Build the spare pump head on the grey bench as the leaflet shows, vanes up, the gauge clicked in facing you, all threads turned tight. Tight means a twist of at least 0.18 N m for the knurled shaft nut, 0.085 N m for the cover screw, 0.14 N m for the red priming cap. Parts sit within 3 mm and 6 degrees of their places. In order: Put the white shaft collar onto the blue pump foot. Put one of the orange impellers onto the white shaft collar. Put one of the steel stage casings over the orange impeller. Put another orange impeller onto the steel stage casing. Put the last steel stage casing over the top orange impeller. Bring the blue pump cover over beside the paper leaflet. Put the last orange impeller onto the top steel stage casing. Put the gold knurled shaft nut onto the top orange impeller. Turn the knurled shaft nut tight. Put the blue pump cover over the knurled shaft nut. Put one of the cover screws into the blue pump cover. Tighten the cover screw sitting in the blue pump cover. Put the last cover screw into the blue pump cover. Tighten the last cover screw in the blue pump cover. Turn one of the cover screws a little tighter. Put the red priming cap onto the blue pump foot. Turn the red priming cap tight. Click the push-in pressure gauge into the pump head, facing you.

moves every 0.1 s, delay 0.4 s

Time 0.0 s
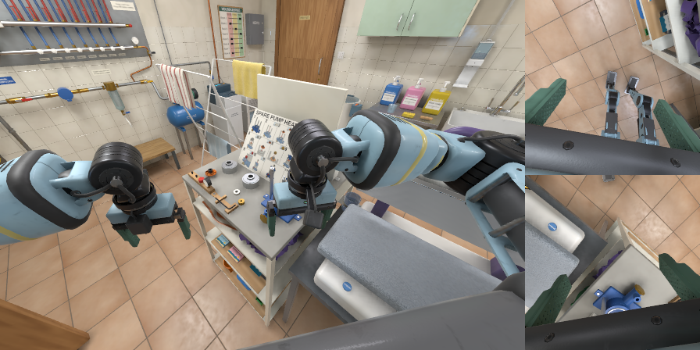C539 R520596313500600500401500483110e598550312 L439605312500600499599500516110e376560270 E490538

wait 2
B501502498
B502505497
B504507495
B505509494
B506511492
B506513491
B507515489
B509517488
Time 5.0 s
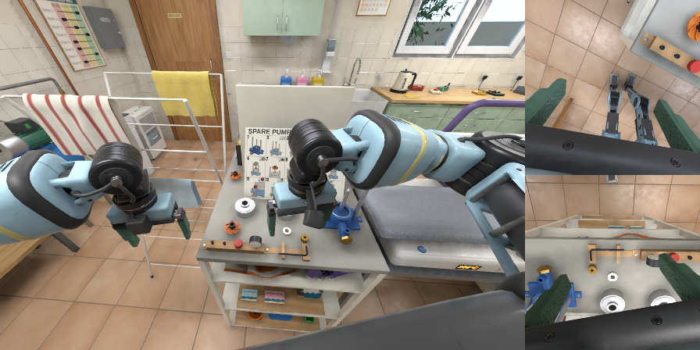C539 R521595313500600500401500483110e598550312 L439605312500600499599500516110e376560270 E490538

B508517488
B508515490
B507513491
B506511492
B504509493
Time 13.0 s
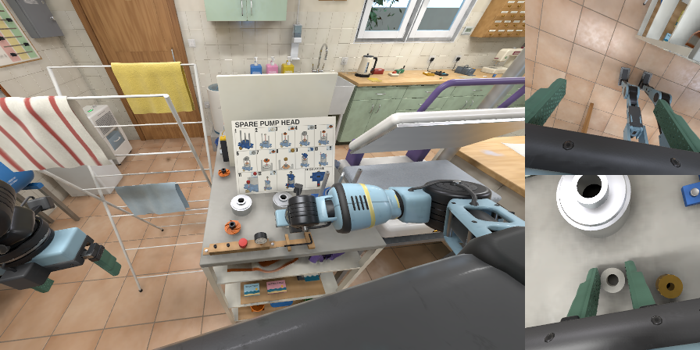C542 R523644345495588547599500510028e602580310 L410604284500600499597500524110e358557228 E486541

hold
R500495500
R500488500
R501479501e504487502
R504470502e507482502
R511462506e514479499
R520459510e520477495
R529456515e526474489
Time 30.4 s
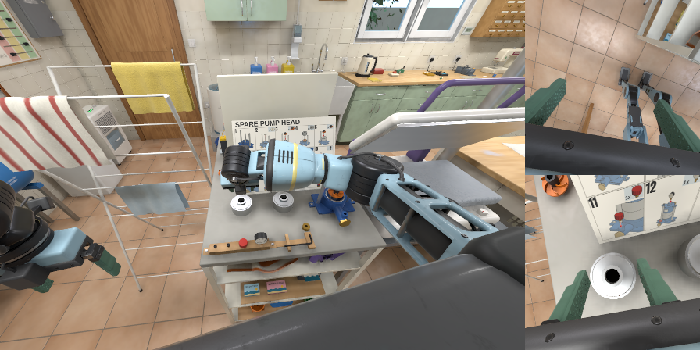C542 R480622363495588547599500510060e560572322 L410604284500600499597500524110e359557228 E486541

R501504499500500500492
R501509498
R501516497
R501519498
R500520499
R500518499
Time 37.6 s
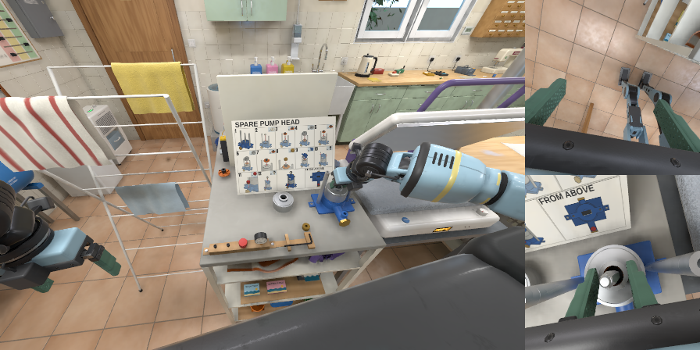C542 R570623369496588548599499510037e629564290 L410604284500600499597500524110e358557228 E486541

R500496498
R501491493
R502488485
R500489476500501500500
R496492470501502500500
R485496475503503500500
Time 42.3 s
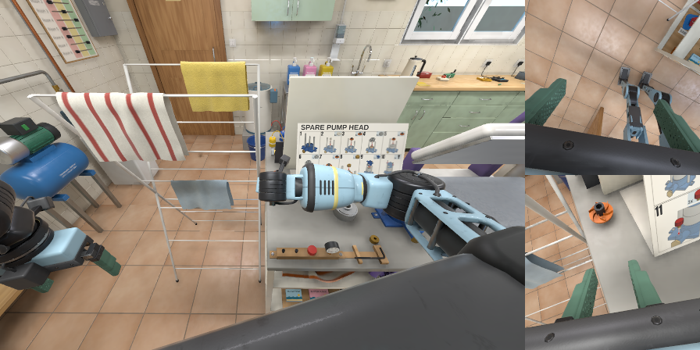C542 R514623367513571569598500481040e584580317 L410604284500600499597500524110e359557228 E486541

R501504513
R502508522
R503511531500499500500
R504512536
R504512538
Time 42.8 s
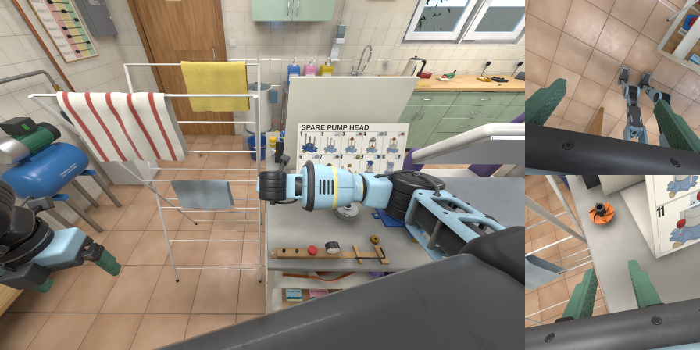C542 R514624371513571569598500481040e584580317 L410604284500600499597500524110e358557228 E486541

R504512537501499500500
R503511534
R502508525500499500500
R502505516500499500500
R501502508
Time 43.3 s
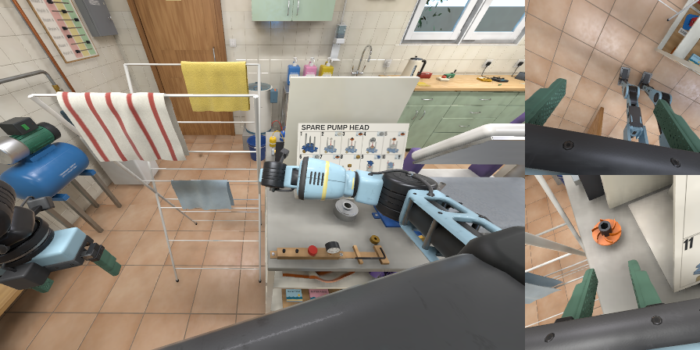C542 R516631390513571570598500482040e580581318 L410604284500600499597500524110e358557228 E486541

hold
hold
hold
R501502505500500500496
R502503510
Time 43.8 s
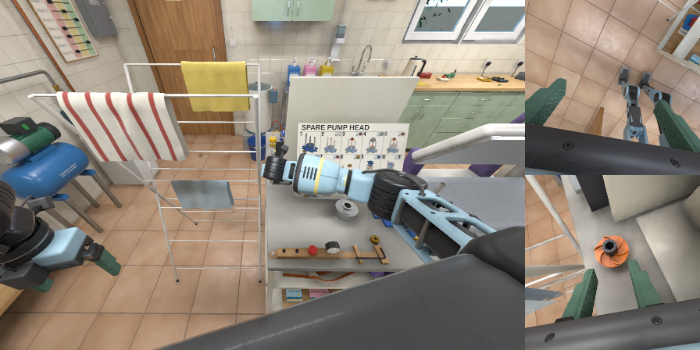C542 R517633396512571570599500483040e577581319 L410604284500600499597500524110e358557228 E486541

R502505516
R502506521
R502508520
R503509517
R502508511
R501506507
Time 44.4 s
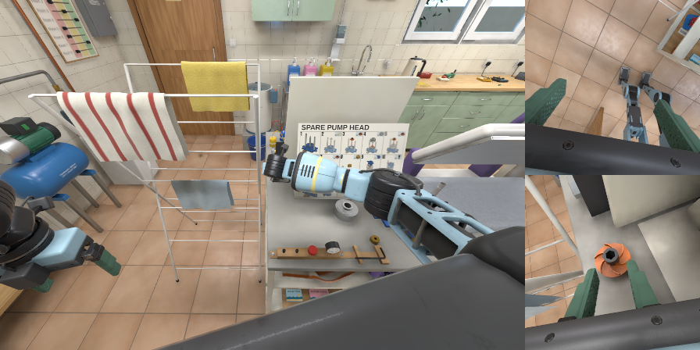C542 R518635404512571569599500483036e573581319 L410604284500600499597500524110e358557228 E486541

hold
hold
hold
R501500500501500500464
hold
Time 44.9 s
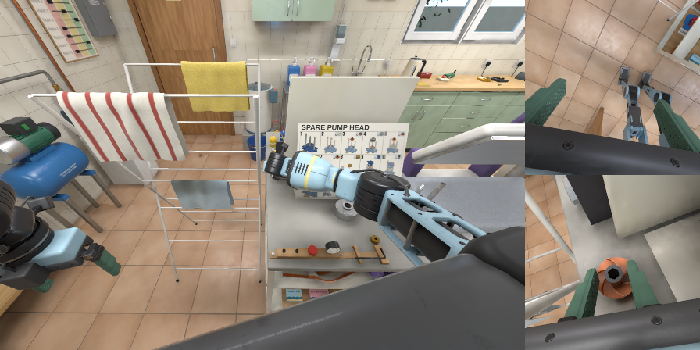C542 R519639409512571570599500483036e568582319 L410604284500600499597500524110e358557228 E486541

R500501500500500500500
R500500500
hold
hold
R500497498
R499493494
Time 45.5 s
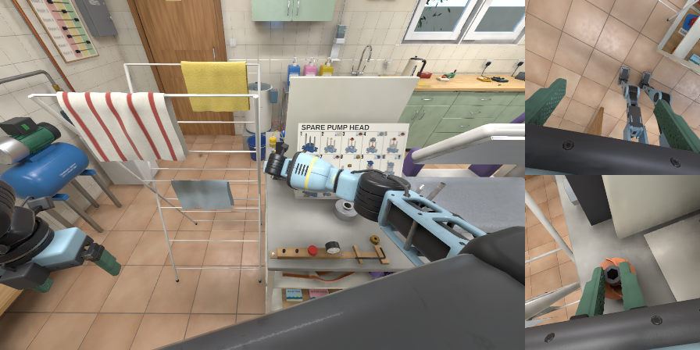C542 R519639409512570570599500483019e569582319 L410604284500600499597500524110e358557228 E486541

R497488486
R495485476e516493501
R494485465
R493487455
R492489450
R492488448
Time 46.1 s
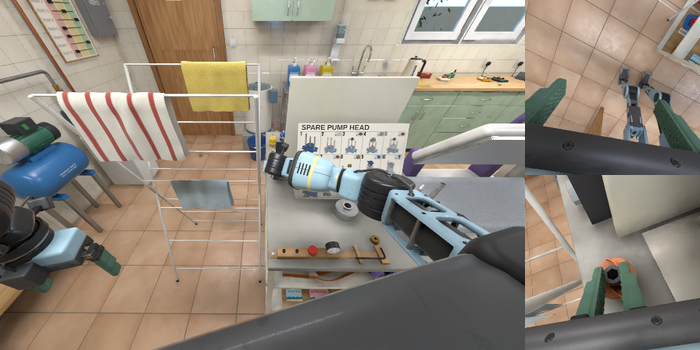C542 R518634402512570570599500483019e574580319 L410604284500600499597500524110e358557228 E486541

R492488448
R494488449e507499498
R506487456e513494498
R520485464e524484498
R539484473e539480492
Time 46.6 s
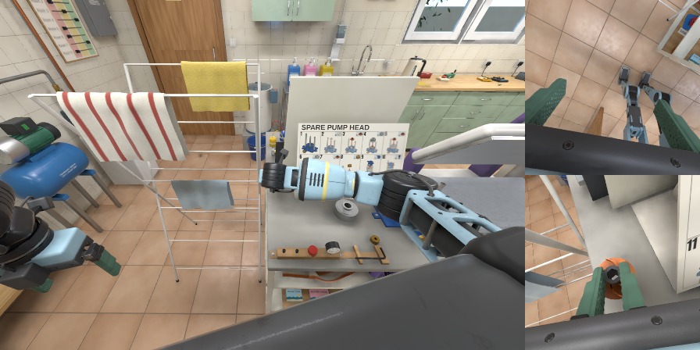C542 R514627376511570570599501484019e583581317 L410604284500600499597500524110e358557228 E486541

R553482481e552481483
R561481485e558481475
R562481486499500500500
R561479488499499500500
R561478489
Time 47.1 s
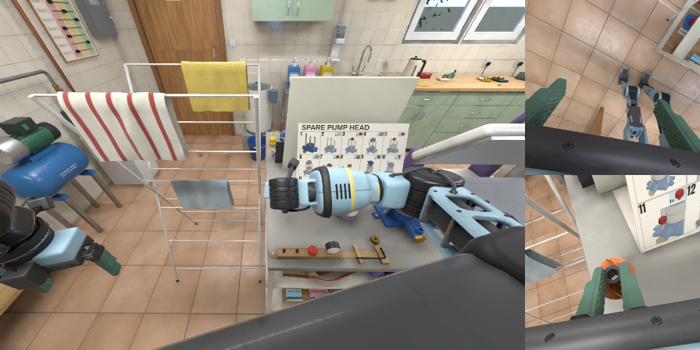C542 R528618358511570571599500484019e600573313 L410604284500600500597500524110e359557228 E486541

R561478490500497500500
R560477491500496500500
R559475492500496500500
R559476492500495500500
R559477493500495500500
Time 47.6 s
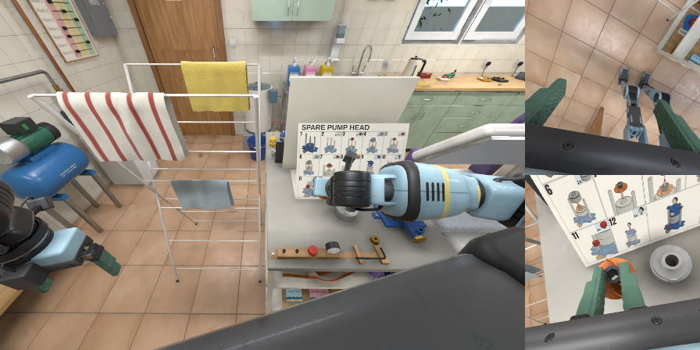C542 R559608352510571570599500485019e631561289 L410604284500600499597500524110e358557228 E486541

R560477494500496500500
R560482499500497500500
R559488504500498500500e502491460
R558495509e500496474
R554501511501500499500
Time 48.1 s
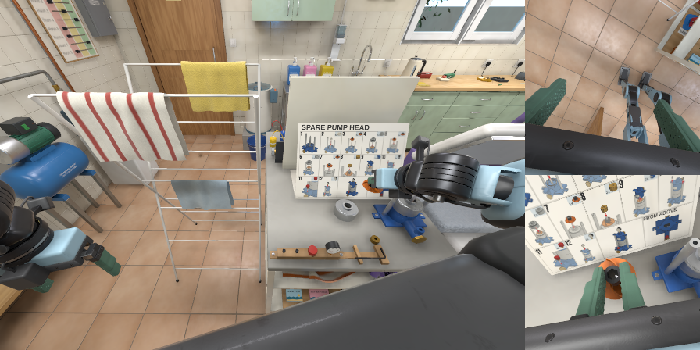C542 R595593347503571571600500495019e645548251 L410604284500600499597500524110e358557228 E486541

R543508510
R530510507
R517511504
R507509502
R502505500
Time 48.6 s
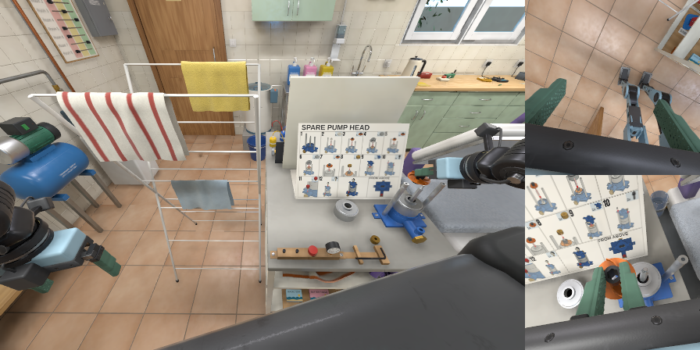C542 R624592351502570571600500497019e645544238 L410604283500600499597500524110e358557228 E486541

hold
hold
hold
R500504501499499500500
R500508502498499500500
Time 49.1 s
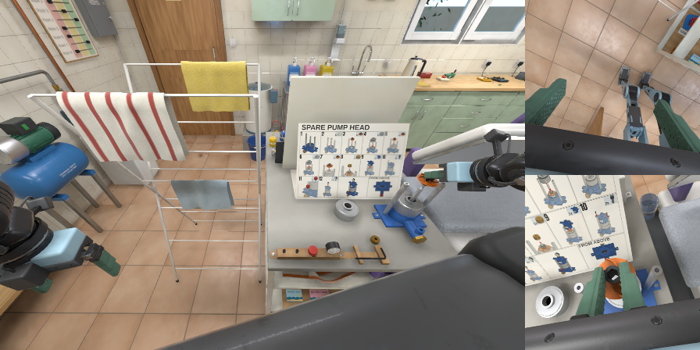C542 R629595352503570571600500497019e645544238 L410604283500600499597500524110e358557228 E486541

R500511501
R500512500
R500511500
R500508500
R500505500
hold
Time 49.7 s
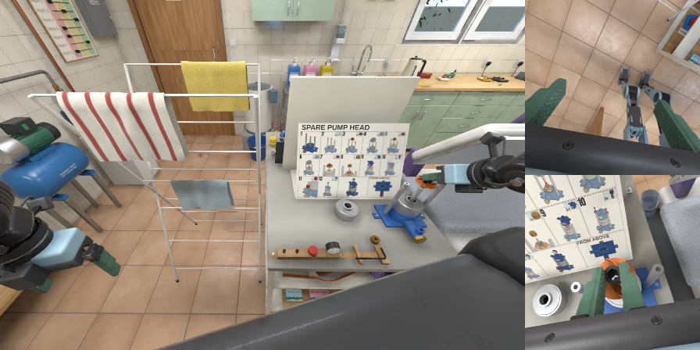C542 R629600352502572570600500497019e646544240 L410604283500600499597500524110e358557228 E486541

hold
hold
R500505500
R500513500
R500522499
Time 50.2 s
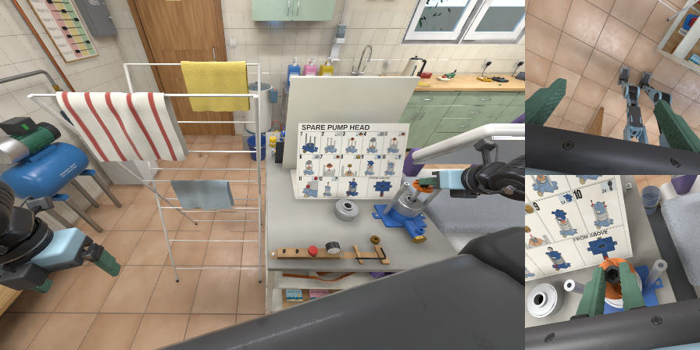C542 R629602353502571570600500497019e646545240 L410604283500600499597500524110e358557228 E486541

R500528499
R500526499
R500519499
R500512499
R500507499
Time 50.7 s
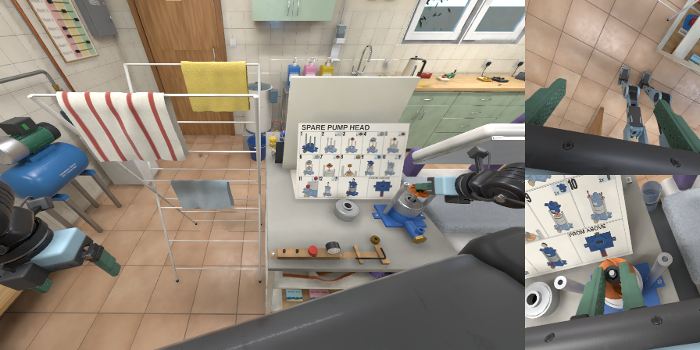C542 R629613353502571570600500498019e646546243 L410604283500600499597500524110e358557228 E486541

hold
hold
hold
R500500499499500501511
hold
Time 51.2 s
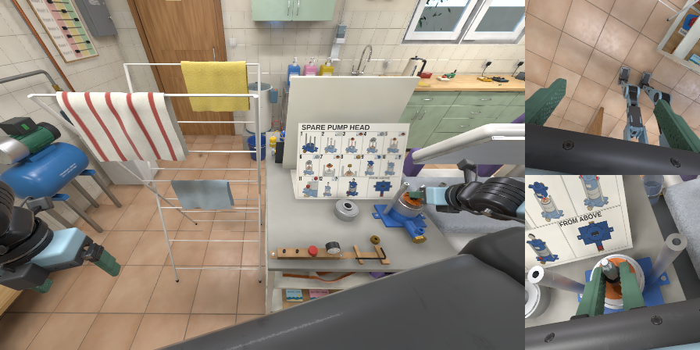C542 R629617352502571570600500498019e646547244 L410604283500600499597500524110e358557228 E486541

R500500500500500500500
hold
R500498500
R500494498
R500490490
R499488478e500494476
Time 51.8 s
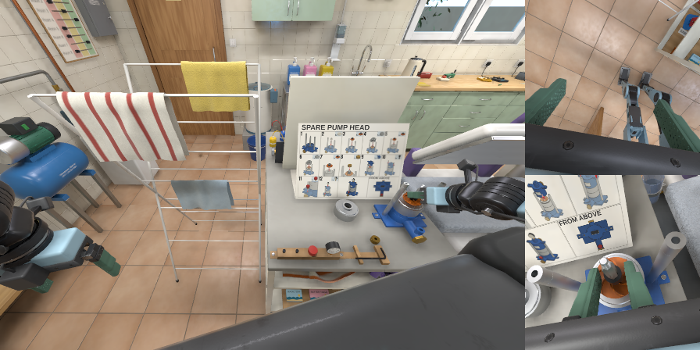C542 R629617352501572570600500498030e646547245 L410604283500600499597500524110e358557228 E486541

R494488469e499494469
R484491466
R470496473499500500500
R454498485
R445501500496500500500
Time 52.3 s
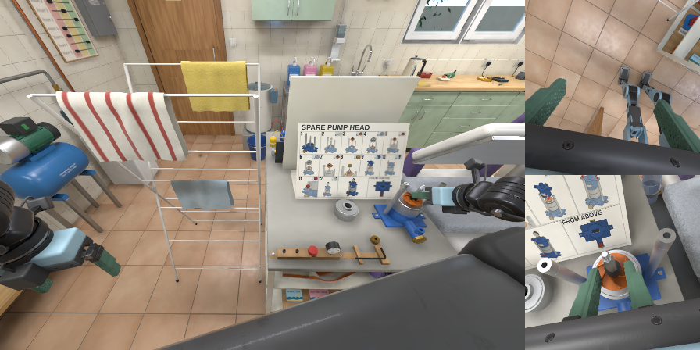C542 R628612345502571570600500497030e645545236 L410604284500600500597500524110e358557228 E486541

R444507513491499500500
R447514524487499501530
R451518532485500501500
R456519533486499500500
R462517530489499500500
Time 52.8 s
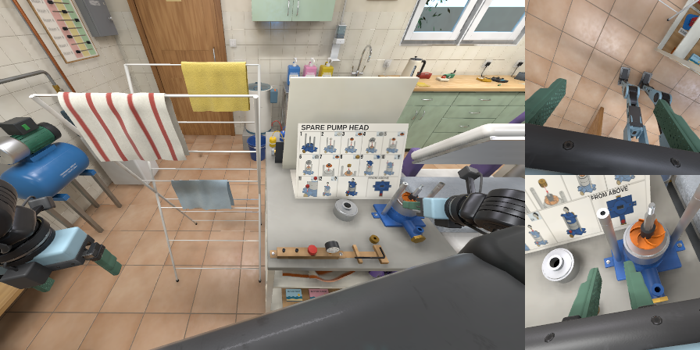C542 R604612339502576565600500498030e646548243 L410604284500600499597500524110e358557229 E486541

R471513522493500500500
R482508514
R491504507
hold
hold
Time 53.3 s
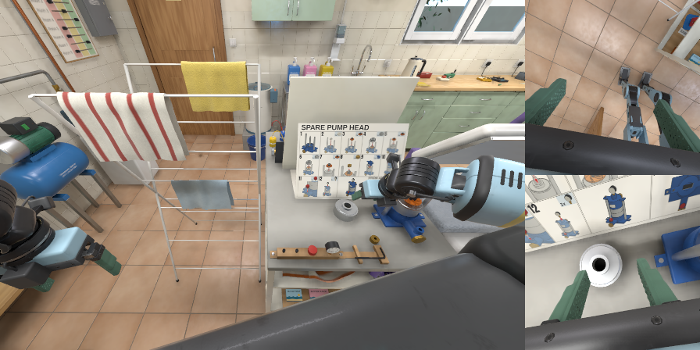C542 R583621354500588547600500499060e638557278 L410604284500600499597500524110e358557228 E486541

hold
hold
R500505501500500500492
R501510501
R501516501500499500500
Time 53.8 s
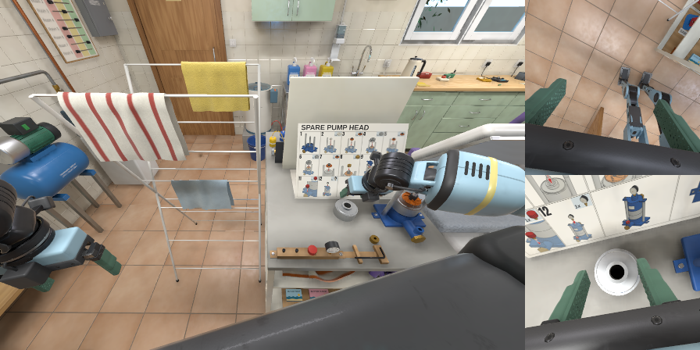C542 R579622357501589546600500498060e636558281 L410604284500600499597500524110e358557228 E486541

R501519502501499500500
R500520501
R500518500
R500514500
R500509500
